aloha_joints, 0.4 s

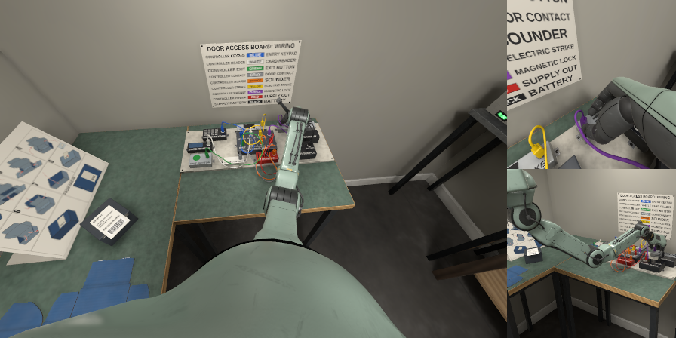R joints 1 42 65 4 -58 46, 904 48 926, 33 49 -81, 82 -57 -1, 12, tips 20 35 149, 21 78 150, 8 54 78, -14 49 73. Torso joints 596. Base. Head 14 53. Camera 103 18 1568, 58 14 -80, 23 -97 0
[0.012, 0.737, 1.140, 0.069, -1.018, 0.807, 0.10, 0.020, 0.035, 0.149, 0.021, 0.078, 0.150, 0.008, 0.054, 0.078, -0.014, 0.049, 0.073, 0.596, 0.000, 0.000, 0.000, 0.236, 0.926]

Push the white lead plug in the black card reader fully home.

[0.100, 0.762, 1.321, 0.239, -1.251, 0.617, 0.10, 0.020, 0.034, 0.149, 0.021, 0.077, 0.150, 0.008, 0.053, 0.088, -0.014, 0.048, 0.079, 0.596, 0.000, 0.000, 0.000, 0.234, 0.926]
